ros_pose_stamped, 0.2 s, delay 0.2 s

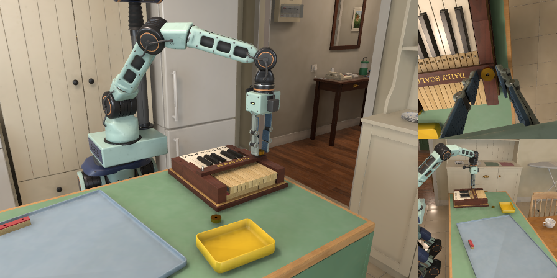R 525 294 108, -1 0 -100, -12 99 0, 38. Base. Camera 1254 -379 472, -79 52 -32, 55 84 0
pose: {position: {x: 0.5245, y: 0.2940, z: 0.1083}, orientation: {x: 0.058, y: -0.998, z: 0.002, w: 0.005}}
gripper: {position: 0.0380}
base: {forward: 0.0000, left: 0.0000, turn_left: 0.000}

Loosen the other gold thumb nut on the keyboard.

pose: {position: {x: 0.5245, y: 0.2936, z: 0.1080}, orientation: {x: -0.410, y: -0.912, z: 0.004, w: 0.002}}
base: {forward: -0.0001, left: 0.0002, turn_left: 0.000}
